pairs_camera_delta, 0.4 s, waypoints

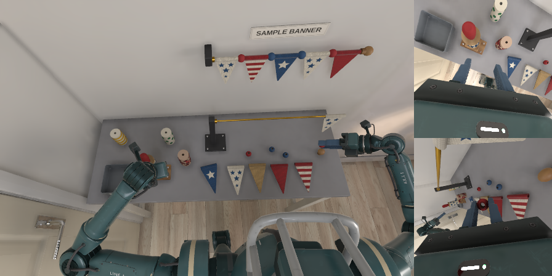R 452 25 866, -73 3 69, 65 34 67, 24. L -181 114 782, -2 8 100, 98 -21 4, 52. Base. Camera 990, -5 -42 -91

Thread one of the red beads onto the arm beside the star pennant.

R: position x=+70 y=-28 z=-22 rotation rx=-4.7 ry=-12.5 rz=+11.3 grip=-23 | L: position x=+0 y=+0 z=+0 | base forward=+0 left=+0 turn_left=+0.0
